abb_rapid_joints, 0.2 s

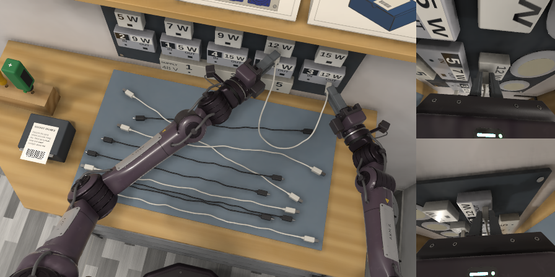R joints 40 48 -47 65 -4 30 -33, 738 -292 175, 82 57 0, 0 0 -100, 13. L joints 49 6 -50 70 1 -13 -52, 747 -117 276, 82 -57 0, 0 0 100, 13. Torso joints 719. Base. Camera 148 -68 1202, 35 7 -93, 21 -98 0
T_ROB_R: MoveAbsJ [39.5,48.2,-46.9,64.9,-4.0,29.8,-32.8], vmax, fine, tool0;
T_ROB_R: g_MoveTo 12.8;
T_ROB_L: MoveAbsJ [48.6,6.0,-49.9,69.7,0.5,-13.0,-52.0], vmax, fine, tool0;
T_ROB_L: g_MoveTo 12.8;
Set_torso [719.3];
Set_base [0.0,0.0,0.0];

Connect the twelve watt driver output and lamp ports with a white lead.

T_ROB_R: MoveAbsJ [39.3,48.4,-46.8,65.4,-3.9,29.5,-32.7], vmax, fine, tool0;
T_ROB_R: g_MoveTo 0.0;
T_ROB_L: MoveAbsJ [48.5,6.2,-50.0,70.2,0.6,-13.3,-52.0], vmax, fine, tool0;
T_ROB_L: g_MoveTo 0.0;
Set_base [-0.4,0.0,0.0];
